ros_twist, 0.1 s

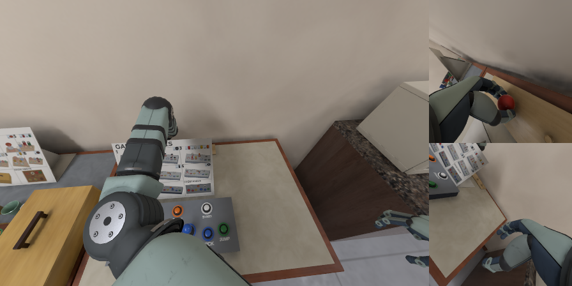R 392 -257 1133, 0 0 -100, 65 76 0, 53, tips 13 6 105, 20 72 105, 5 72 105, -8 34 55. L 348 632 832, 0 0 -100, 39 -92 0, 28, tips 13 -16 104, 20 -57 105, 5 -57 106, -8 -34 49. Base. Head 36 49. Camera 117 46 1519, 53 38 -76, 59 -81 0

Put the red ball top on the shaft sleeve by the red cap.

right_twist: {linear: {x: 0.000, y: 0.000, z: 0.000}, angular: {x: 0.00, y: 0.00, z: 0.00}}
right_gripper: {position: 0.053}
right_thumb: {thumb_x: 0.000, thumb_y: 0.000, thumb_z: 0.000}
right_index: {index_x: 0.000, index_y: 0.000, index_z: 0.000}
right_middle: {middle_x: 0.000, middle_y: 0.000, middle_z: 0.000}
right_ring: {ring_x: 0.000, ring_y: 0.000, ring_z: 0.000}
left_twist: {linear: {x: 0.000, y: 0.000, z: 0.055}, angular: {x: 0.00, y: 0.00, z: 0.00}}
left_gripper: {position: 0.013}
left_thumb: {thumb_x: 0.000, thumb_y: 0.000, thumb_z: 0.000}
left_index: {index_x: 0.000, index_y: 0.000, index_z: 0.000}
left_middle: {middle_x: -0.002, middle_y: 0.010, middle_z: -0.008}
left_ring: {ring_x: 0.000, ring_y: -0.009, ring_z: -0.010}
cmd_vel: {linear: {x: 0.000, y: 0.000}, angular: {z: 0.00}}
head: {pan: 0.00, tilt: 0.00}
